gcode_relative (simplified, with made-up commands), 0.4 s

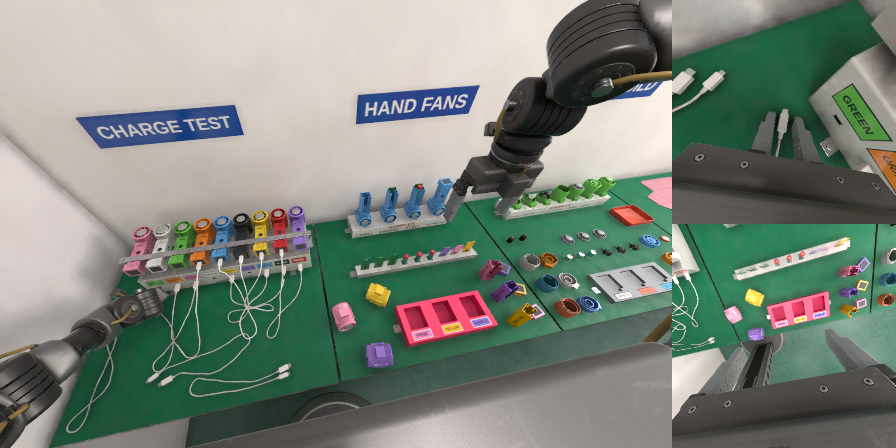R 415 -359 479, 0 0 -100, 0 -100 0, 110. L 572 556 17, 40 47 -79, 76 -65 0, 24. Base. Camera 127 -14 838, 64 -12 -76, -18 -98 0

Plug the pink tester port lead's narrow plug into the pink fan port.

T2 G91 G1 X0.0 Y0.3 Z-0.3 A0.0 B0.0 C0.0 S0.4
